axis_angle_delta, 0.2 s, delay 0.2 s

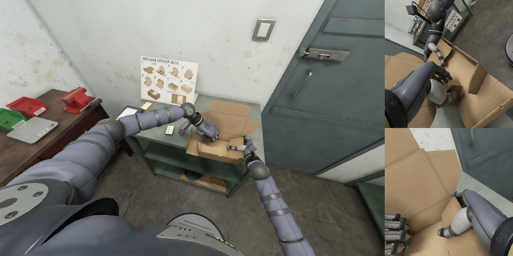R 570 -102 880, 49 71 -50, 83 -56 2, 80, tips 14 -1 124, 21 95 125, 4 94 125, -12 95 121, -28 96 107. L 541 43 890, 20 -6 -98, 18 98 -2, 32, tips 15 -22 124, 21 -70 126, 4 -68 126, -13 -68 121, -27 -71 109. Base. Head 15 50. Camera 124 20 1473, 62 17 -77, 26 -97 0

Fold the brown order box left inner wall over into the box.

right position: 0.0 0.0 -0.2; rotation: 0.57 -0.80 0.17 0.6; gripper: 8.0; thumb: -0.2 0.1 0.0; index: -0.1 -0.1 0.0; middle: 0.0 0.0 0.0; ring: 0.0 -0.1 0.0; little: 0.0 0.0 0.0
left position: 0.3 -0.6 -0.1; rotation: 0.57 -0.76 -0.31 0.4; gripper: 4.1; thumb: -0.1 0.9 0.1; index: 0.0 0.2 0.0; middle: 0.0 0.1 0.0; ring: 0.0 0.0 0.0; little: 0.0 0.0 0.0
base: 0.0 0.0 0.0
